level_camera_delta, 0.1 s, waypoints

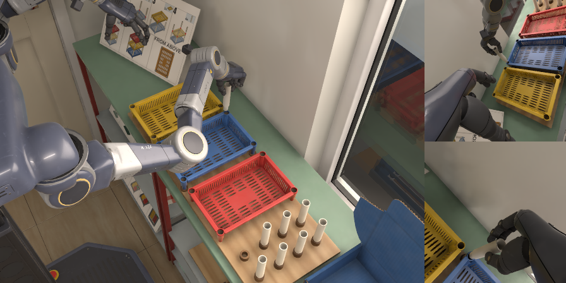R 45 1037 1048, 0 100 0, 67 0 74, 14, tips 15 31 124, 24 59 125, 6 60 125, -10 43 56, -22 42 51. L -265 887 1115, 0 100 0, -99 0 14, 96, tips 15 12 123, 24 -105 124, 6 -106 125, -10 -40 66, -21 -39 60. Base. Camera 1215, 0 78 63, 100 0 0

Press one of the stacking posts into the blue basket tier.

R500499500500499500487t501515496i499492497m500492497r500500500l500500500 L500500501501500500500t500500500i499500500m500500500r500500501l500500500 B500500500
